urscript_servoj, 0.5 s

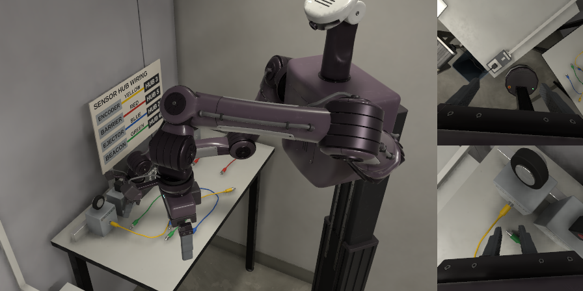R joints 18 12 9 69 -31 -66 20, 603 -332 85, 34 0 -94, -1 -100 0, 30. L joints 138 30 -129 86 -84 41 133, 527 228 500, 0 0 -100, 0 -100 0, 110. Torso joints 926. Base. Camera 652 844 1146, -26 -78 -57, -95 32 0
servoj([0.3155, 0.2066, 0.1597, 1.2076, -0.5327, -1.1530, 0.3454]) # right
rq_move(186) # right
servoj([2.4104, 0.5261, -2.2479, 1.4942, -1.4655, 0.7081, 2.3280]) # left
rq_move(0) # left
set_torso([0.926])
set_base([0.000, 0.000, 0.0000])

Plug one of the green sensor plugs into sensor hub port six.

servoj([0.3312, 0.2456, 0.2782, 1.1346, -0.8483, -1.0947, 0.1450]) # right
set_base([0.000, 0.000, 0.0001])
